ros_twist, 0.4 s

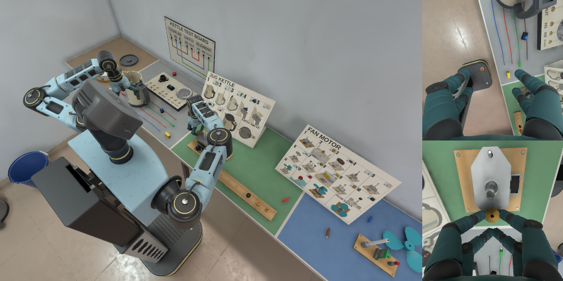R 470 110 90, 0 0 -100, -100 3 0, 18, tips 18 -18 130, 19 17 131, -19 6 130, -19 -4 130. L 291 402 270, 7 -6 -100, 96 -26 8, 72, tips 19 44 131, 19 -44 131, -19 -44 131, -19 44 131. Base. Camera -11 -386 1020, 43 35 -83, 66 -76 2

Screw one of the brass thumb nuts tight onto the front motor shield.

right_twist: {linear: {x: 0.001, y: 0.000, z: 0.000}, angular: {x: 0.00, y: 0.00, z: 0.00}}
right_gripper: {position: 0.033}
right_thumb: {thumb_x: 0.002, thumb_y: -0.040, thumb_z: 0.008}
right_index: {index_x: 0.000, index_y: 0.052, index_z: 0.012}
right_middle: {middle_x: 0.000, middle_y: 0.066, middle_z: 0.014}
right_ring: {ring_x: 0.000, ring_y: -0.071, ring_z: 0.014}
left_twist: {linear: {x: 0.000, y: 0.000, z: 0.000}, angular: {x: 0.00, y: 0.00, z: 0.00}}
left_gripper: {position: 0.072}
left_thumb: {thumb_x: 0.000, thumb_y: 0.000, thumb_z: 0.000}
left_index: {index_x: 0.000, index_y: 0.000, index_z: 0.000}
left_middle: {middle_x: 0.000, middle_y: 0.000, middle_z: 0.000}
left_ring: {ring_x: 0.000, ring_y: 0.000, ring_z: 0.000}
cmd_vel: {linear: {x: 0.000, y: 0.000}, angular: {z: 0.000}}
